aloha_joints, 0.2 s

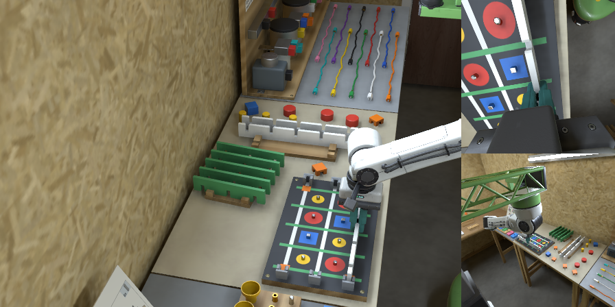R joints -109 81 116 95 -77 -65 98, 538 373 50, 0 0 -100, -100 -2 0, 9. Torso joints 554. Base. Camera 474 1520 1081, 25 -77 -59, -96 -28 -4
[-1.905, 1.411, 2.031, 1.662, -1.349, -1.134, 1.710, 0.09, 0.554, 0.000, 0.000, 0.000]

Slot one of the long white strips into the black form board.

[-1.906, 1.412, 2.029, 1.663, -1.350, -1.135, 1.710, 0.23, 0.554, 0.000, 0.000, 0.000]
